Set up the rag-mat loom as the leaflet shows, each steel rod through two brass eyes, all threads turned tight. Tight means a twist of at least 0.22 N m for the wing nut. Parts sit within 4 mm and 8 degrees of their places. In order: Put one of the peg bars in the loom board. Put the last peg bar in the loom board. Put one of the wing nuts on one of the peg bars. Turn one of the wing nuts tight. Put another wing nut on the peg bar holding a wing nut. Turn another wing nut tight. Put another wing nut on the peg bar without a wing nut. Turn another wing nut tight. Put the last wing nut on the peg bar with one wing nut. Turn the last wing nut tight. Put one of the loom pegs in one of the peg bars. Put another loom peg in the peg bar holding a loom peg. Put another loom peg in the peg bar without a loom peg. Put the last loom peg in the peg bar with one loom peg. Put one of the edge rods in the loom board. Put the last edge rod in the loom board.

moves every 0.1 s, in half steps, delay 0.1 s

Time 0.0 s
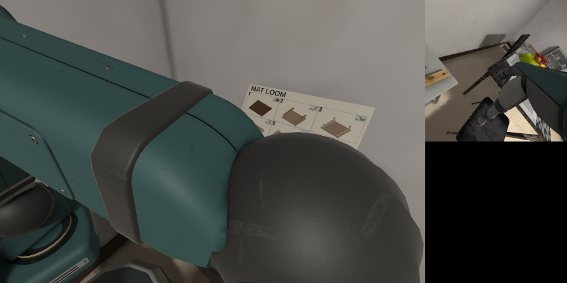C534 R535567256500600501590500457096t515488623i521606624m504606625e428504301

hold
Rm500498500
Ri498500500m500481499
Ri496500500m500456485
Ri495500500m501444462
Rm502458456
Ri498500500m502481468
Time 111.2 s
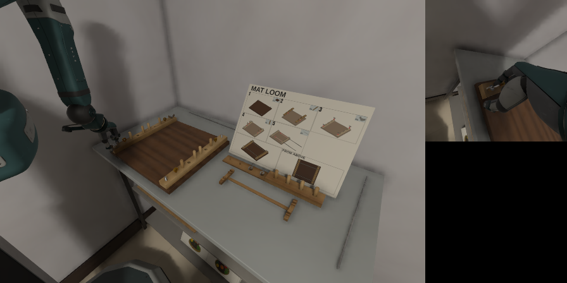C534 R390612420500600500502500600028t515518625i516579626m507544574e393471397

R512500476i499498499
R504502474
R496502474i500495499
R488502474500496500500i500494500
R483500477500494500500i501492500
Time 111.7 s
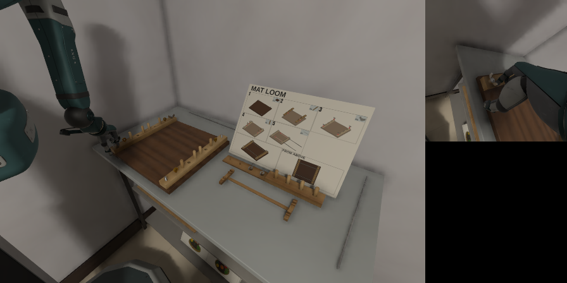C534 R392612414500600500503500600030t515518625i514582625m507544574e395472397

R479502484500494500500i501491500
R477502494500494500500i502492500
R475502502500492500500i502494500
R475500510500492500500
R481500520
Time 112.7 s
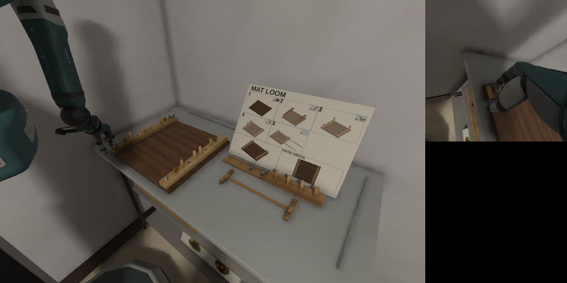C534 R385612418500600500496500600024t515518625i516570625m507544574e390472397

R501500502i499508501
Ri499507500
Ri499506500
hold
Ri499504500
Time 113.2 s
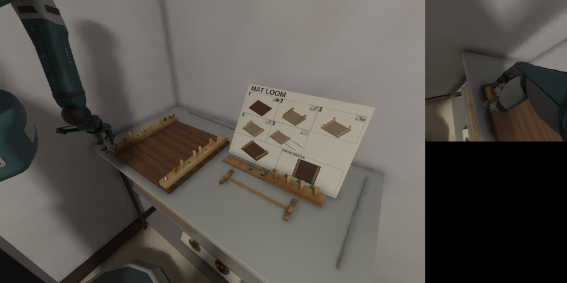C534 R385612418500600500497500600027t515518625i516576625m507544574e390471397

hold
R503500503i499503500
R510500509500502500500
R517500515500506500500i499502500
R524500510500506500500
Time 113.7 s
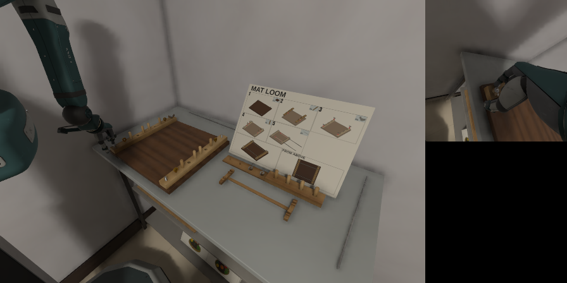C534 R387612420500600500498500600028t515518625i515577625m507544574e390471397

R526500502500506500500i499501500
R525500492500506500500
R521500483500506500500
R516502477i499499500
R509502473i499497500
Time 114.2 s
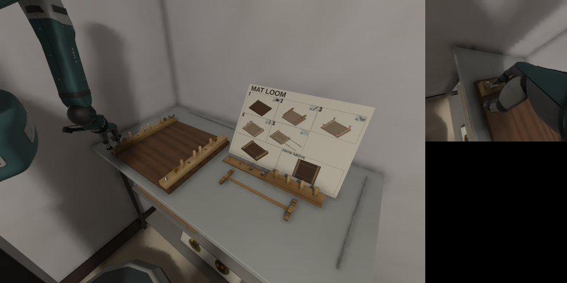C534 R392612418500600500503500600029t515518625i515580625m507544574e395472397

R499500471
R491500471i500494500
R484502475500496500500i501493500
R478502482498494500500i502492500
R473502491498492500500i502493500
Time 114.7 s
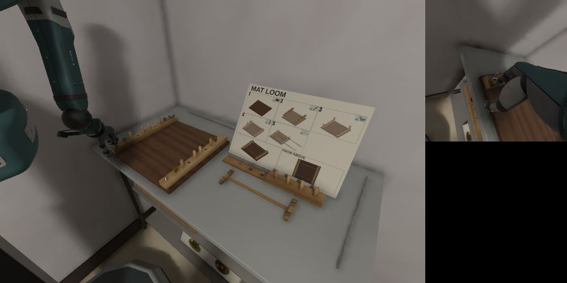C534 R390612412500600501501499600028t515518625i513579626m507544574e394473398

R473502501500492500500i502494500
R476502513500492500500
R480500522
R487500528i501501500
R497500530i501503500
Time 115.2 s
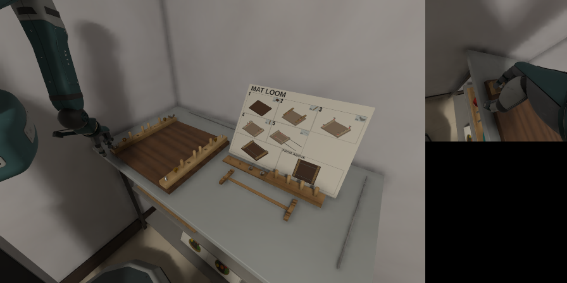C534 R385612414500600500496500600024t515518625i515570625m507544574e390472398

R507500529500502500500i500505500
R516498527500504500500i500507500
R518498519500506500500i499508500
R516498510500502498500i499509500
R504490501500488492500i498507500
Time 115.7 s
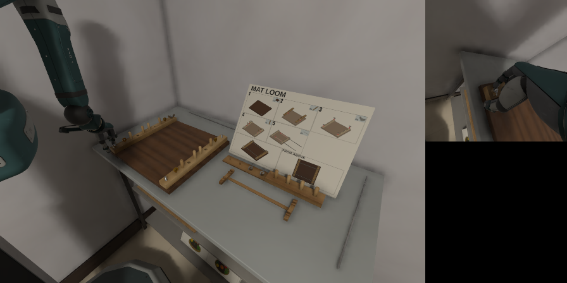C534 R387612420500600500499500600025t515518625i517573625m507544574e391472397

R492482498500476484500t500509500i498497501
R490482508499470481500t500513500i499490501
R493486519499470481500i500489500
R498492518499470481500
R500496508499472481500t500501499i500497499
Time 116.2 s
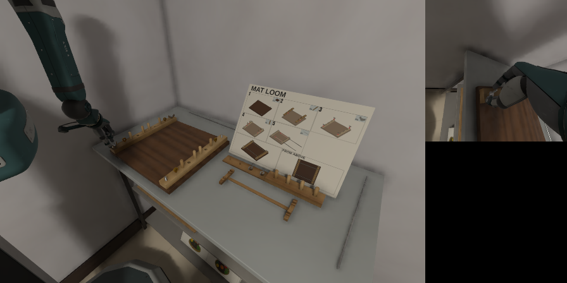C534 R387609422514599501477502597011t515529625i515567626m507544574e389468396

R500500500500472482500t500509497i501489498m500500498
R500500498500472482500t500501500i500496500m499500500
R500500500499472481500t500510498i501492498m500500499
R500500500499472481500t500498501i500502501m500500501
R498504500500470482500t500497501m500500501
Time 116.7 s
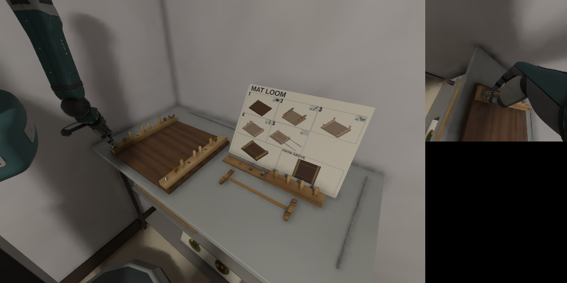C534 R387609423530595506454509588000t515536623i516559624m506544573e388467395

R498510500500474484500
R500516500500484490500
R502518500499498498500
R501512502494514509500t500499500
R503504505490526516500
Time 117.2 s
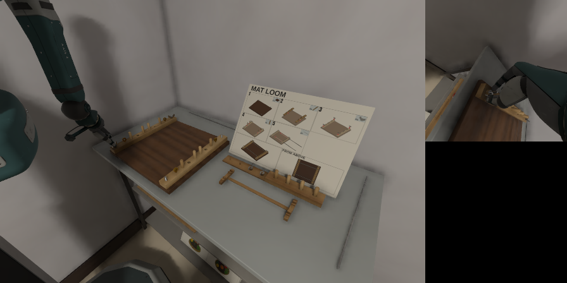C534 R388612423537592510444514582007t515531625i516562625m506544574e387469396

R505500505491532518500
R505500505491534518500t501501499
R505500503491536518500
R507500504493536519500t502502499
R509498504496536517500t503503499
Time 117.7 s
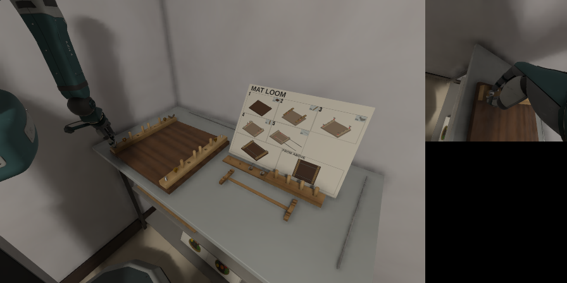C534 R388612424522597493468514594008t513529624i516562625m506544574e389468396

R510498502496536517500t503503500i499501500
R510500502498536518500t503504500
R508500500498536518500t502504499i500497499m500500499
R508500500500534516500t502508498i501493498m500500497
R509500498500534516500t502510497i501491497
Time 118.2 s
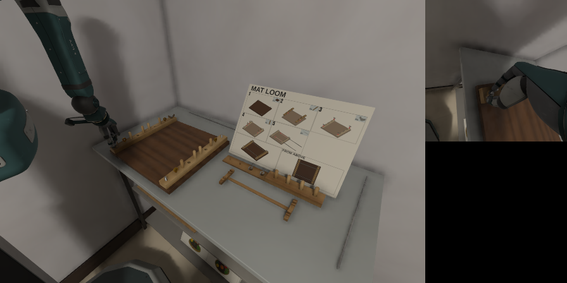C534 R388612424503599486496514599008t514530624i516562625m506544574e392468396

R509500498501536519500m500500497
R509500496501536519500i500492498m500500497
R509500496504536517500t504509498i500491498m500500497
R510500494504536517500t505510498i501490497m500500497
R510502492505536520500t505509498i501492497m500500497
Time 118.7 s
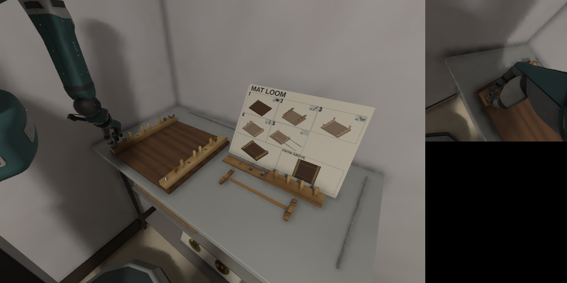C534 R389612424483598491525513596004t511532623i516560625m506544569e394469396

R510502492505536520500t505507499i500495498m500500497
R508502492508534518500t505504499i499497499m500500497
R509502490510534519500t506503500i499498500
R509502490512534519500t506502500i499498500m500500501
R509504488513534522500t506501500i499499499m500500502
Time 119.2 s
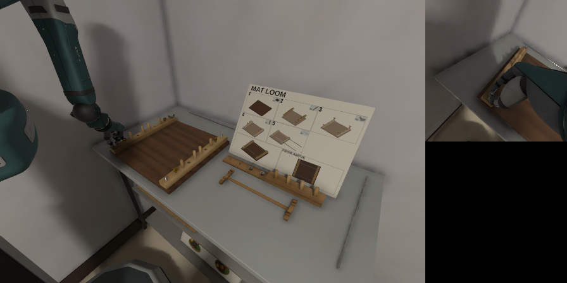C534 R389612424465594505550513586005t509533623i517561625m506544565e396471397

R509504488515532522500i499499499m500500503
R507504487515532522500m500500503
R507506487517530523500m500500503
R508506485517526521500t508505500i499494499m500500501
R507506487511516513500t509508499i500491497m500500498
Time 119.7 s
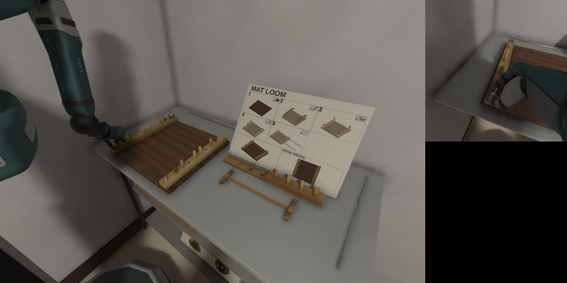C534 R389612424453583529568513572005t507533623i517562625m506544569e396478399

R509504490503508505500t509508499i500489497m500500497
R508504492t509506499i499492497m500500497
Rt509504500i499492498m500500497
R506504491496500499500t509502501i498495499
R506504493489492493500t509501501m500500501
R505502495485484486500t509500501i498498499m500500503
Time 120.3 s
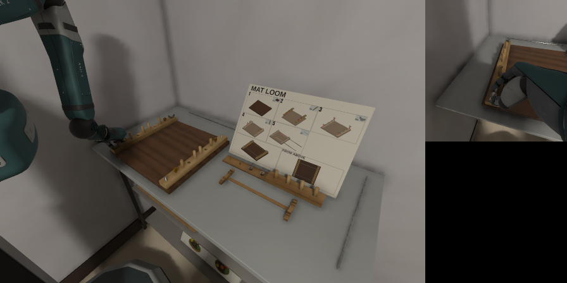C534 R389612424451581534570513570004t507534623i518562626m506544565e397481400

R507502498482480483500m500500504
R505502497482478481500i498498499m500500503
R504500499484476482500t506500501m500500503
R502500499486474482500i498499500
R502500499488474483500m500500502
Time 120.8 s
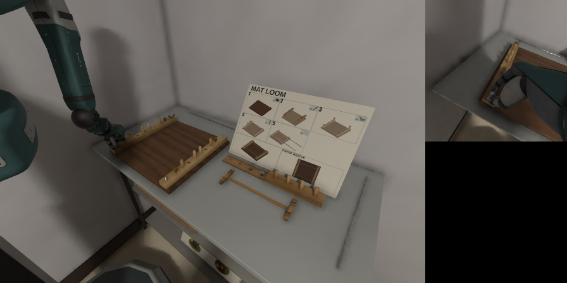C534 R389612424460590514558513580005t511532624i517561625m507544569e396474398

R502500500488472483500i499500500m500500502
R502500500490472483500t503500500
R502496499492474484500
R509478496495484488500
R527462492500494494500
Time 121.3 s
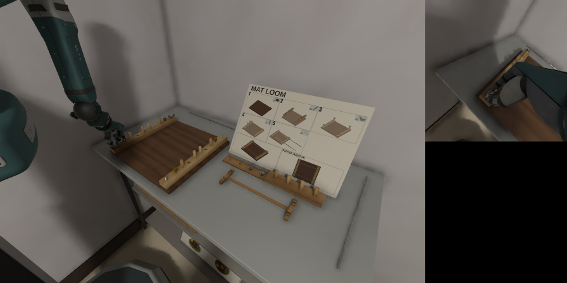C534 R389612424473596498540513591005t514532624i516561625m507544572e396470397

R563462481508504492500t501496500i500503500m500500501
R594472472518508486500t500489500i500510500m500500502
R606480471525508482500t500485500i500514500
R607482469529510476500
R609482468529512474500
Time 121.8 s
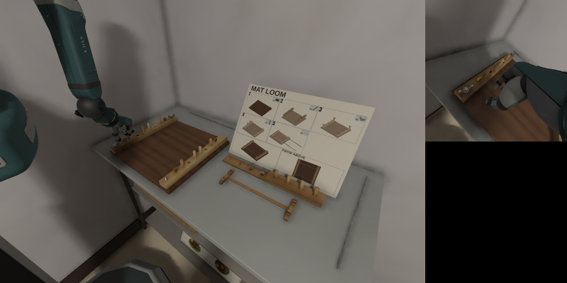C534 R406604420483598508543500590019t515523625i515571626m507544574e407465393

R609484468528514472500
R611488468526514469500
R611492468522516468500
R611496468520518468500
R609500468520520468500
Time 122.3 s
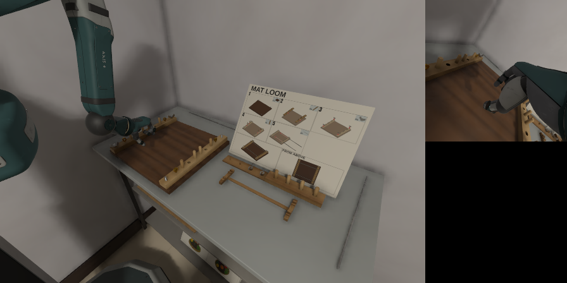C534 R434600413509594532549468581028t515517624i515576626m507544574e428474390

R609502469518520468500
R609504469517520467500
R610504472509520471500
R610502472500518477500
R612502472492518484500
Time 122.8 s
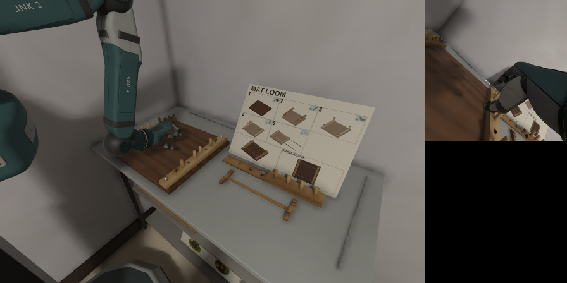C534 R463600407539583541550444566028t515517624i515576626m507544574e446487382

R612504474486516488500
R614508475476514496500
R613514477469512507500
R611520476464510512500
R609524476463506516500
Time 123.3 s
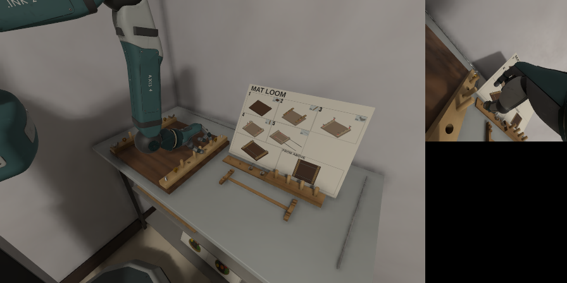C534 R492602400549585522555451568028t515517624i515576626m507544574e457482370

R609528478463504517500
R611530478464502520500
R609532478466500520500
R602530478468498521500
R581524481475498518500
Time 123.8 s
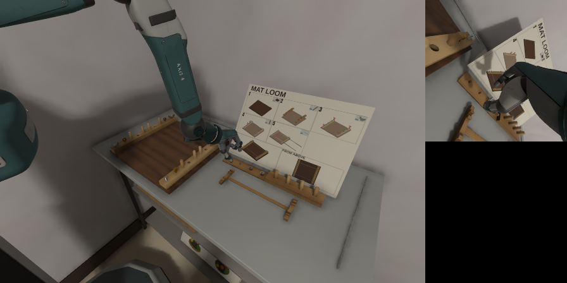C534 R520610394535593492562483577028t515517624i515576626m507544574e463481360

R555516487483498512500
R527508492492498506500
hold
hold
R498500500500500500500
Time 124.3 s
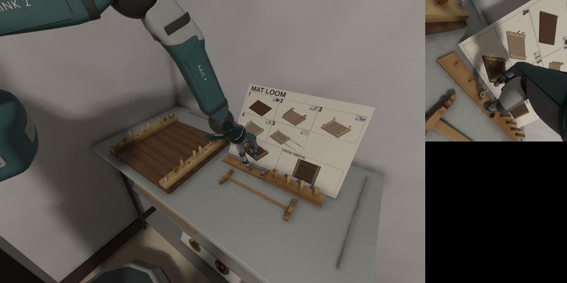C534 R532614391527594479561500579028t515517624i515576626m507544574e466486357

R500504500
R500514498501504502500
R499524498503506505500
R499530498
R500528500
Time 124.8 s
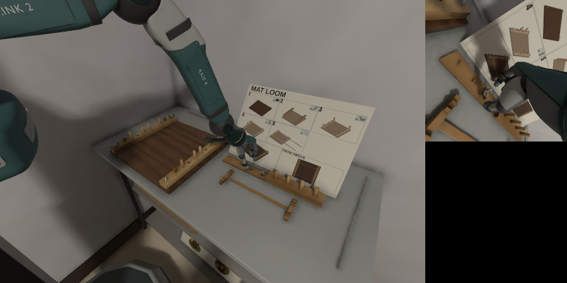C534 R532617391524595480563500577028t515517624i515576626m507544574e467488357

R500518500
hold
hold
Rt500506500i500495500
hold
Ri500495500
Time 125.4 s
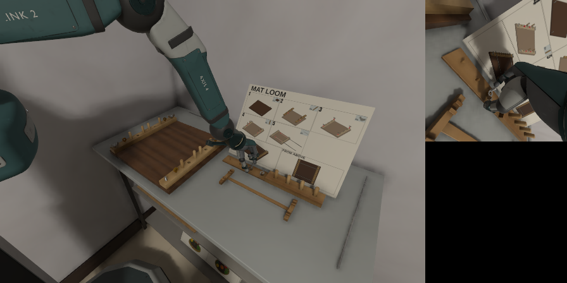C534 R532621391524595480564500577023t515521624i515573626m507544574e467492357

Rt500505500i500495500
Ri500495500
Rt500501499i500497499
Rt500504499i500495499m500500498
Rm500500497
Rt500506499i500495499m500500497
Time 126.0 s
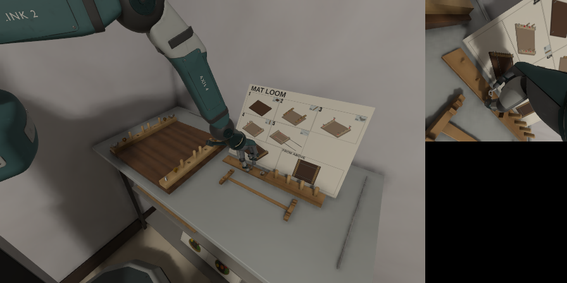C534 R532621391524595480564500577020t515522624i515570625m507544573e467492357

Ri501495499m500500497
Rm500500497
Rm500500497
hold
R500496500m500500498
R500478502
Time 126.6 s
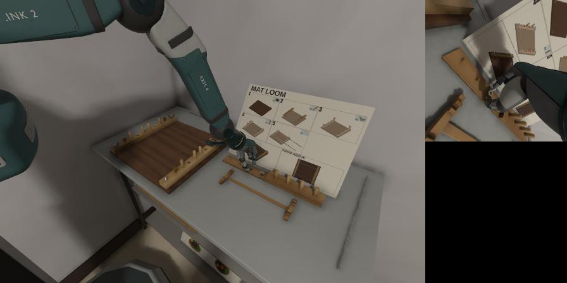C534 R532621391524595480564500577019t515523624i515570625m507544568e467492357

R496456507500498498500
R483436527504494491500
R468430546508490485500
R460432562514488479500
R455442571517486473500
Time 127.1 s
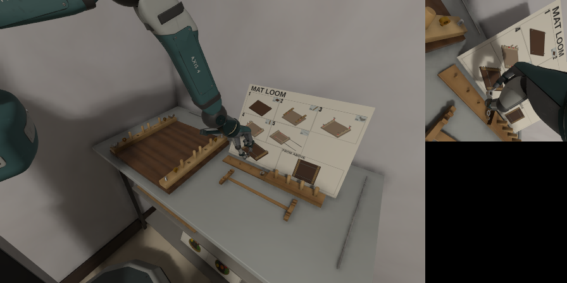C534 R528607397532594485559492580019t515523624i515570625m507544567e464481359

R450460578520484470500
R446478585517482475500
R446498592503480495500
R450512595488480516500
R452522593479482526500
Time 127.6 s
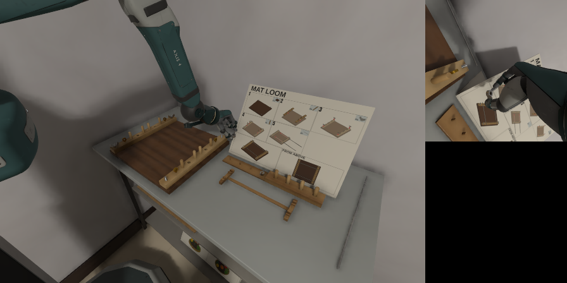C534 R516600419546589501544476587019t515523624i515570625m507544567e456477369

R456528586477484527500
R465526567480488522500
R474520545486492515500
R485510525492496508500
hold
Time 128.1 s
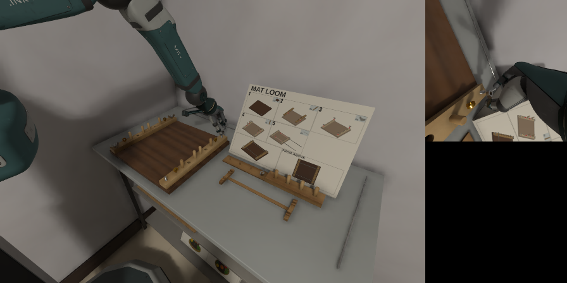C534 R506607435530595489536499593019t515523624i515570625m507544567e450482377

hold
hold
R498504501
R498508501
R498510500500500500500t501506499i500495499
R498508500
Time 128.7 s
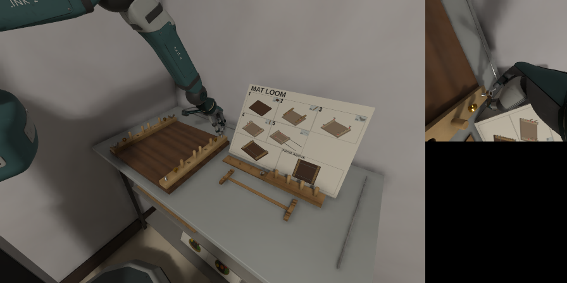C534 R506607436529595489536500593019t515523624i515570625m507544567e450483378

R500508500
R500508500
hold
hold
hold
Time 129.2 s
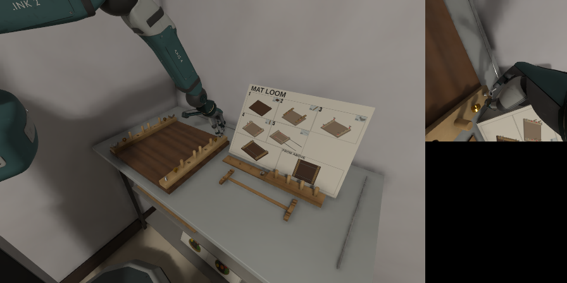C534 R506609436529595489536500593019t515523624i515570625m507544567e450485378

hold
R500500500
hold
hold
hold
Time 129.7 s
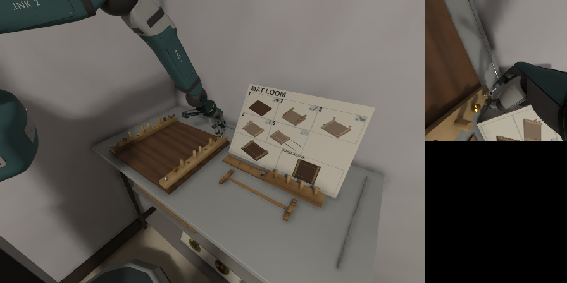C534 R506609436529595489536500593018t515523624i515570625m507544567e450485378

R500500500499496496500
R500502500498490491500
R498504500497488489500
R499506498496490491500
R500508498498494493500
